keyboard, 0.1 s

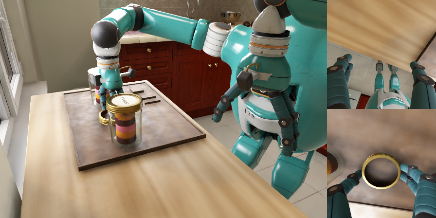R -150 337 639, 0 100 0, 64 0 -77, 82, tips 0 -51 145, 12 48 147, -12 48 146. L 171 233 386, 0 100 0, -71 0 71, 126, tips 0 75 145, 12 -74 147, -12 -74 147. Base. Camera 363, 1 45 89, 100 -2 0

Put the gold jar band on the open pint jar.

R> r3 x15 L> a1 r2 w1 thumb 0 -4 0 index 0 4 0 middle 0 4 0
